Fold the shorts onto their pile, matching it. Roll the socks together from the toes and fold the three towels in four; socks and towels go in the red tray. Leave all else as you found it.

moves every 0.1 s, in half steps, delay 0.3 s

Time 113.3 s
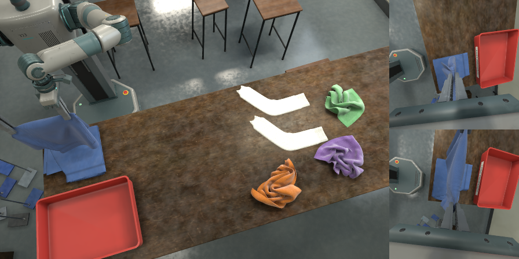C566 R306729350513598486527483405007e218686381 L358729365497598481528483406008e414685441

hold
hold
hold
hold
hold
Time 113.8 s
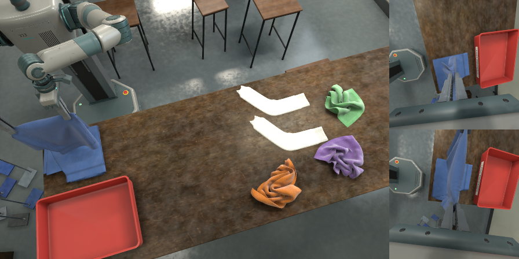C566 R306729350513598486527483405007e218686381 L358729365497598481528483406008e414685441

hold
hold
hold
hold
hold
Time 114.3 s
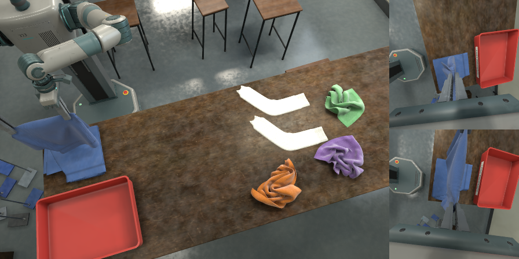C566 R306729350513598486527483405007e218686381 L358729365497598481528483406008e414685441

hold
hold
hold
hold
hold
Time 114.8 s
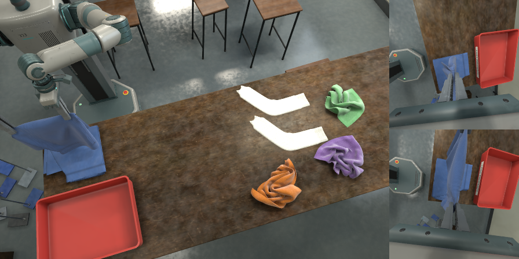C566 R306729350513598486527483405007e218686381 L358729365497598481528483406008e414685441

hold
R503500482498500499500 L505500482498500499500
R509502461 L511502461
R513504445496500499500 L513504445496500499500
R514506441 L514506441496500499500
R513504443494500500500 L513504443494500498500
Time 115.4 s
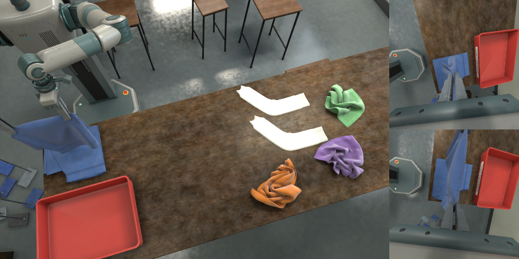C566 R306729349513598486528482405007e218686381 L359729365497598481528482406008e414685440

R515502446 L515502446
R514502447494500498500 L514502447494500498500
R515504446494500498500 L515502446
R513504443 L513504443494500498500
R513504443494502498500 L513504443
